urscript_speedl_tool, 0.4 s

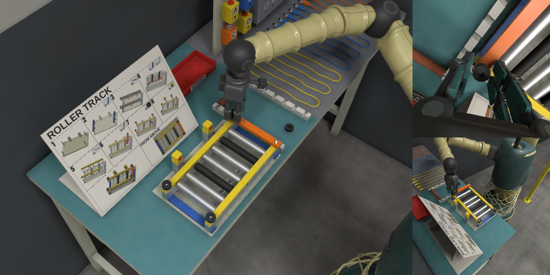R 85 1057 845, 0 100 0, -29 0 -96, 35. Base. Camera 1151, 0 82 58, 100 0 0

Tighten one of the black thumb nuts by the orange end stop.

speedl(in_tool([0.001, -0.001, 0.001, 0.00, 0.01, -1.27]), a=5)
rq_move(176)
set_base([0.000, 0.000, 0.000])
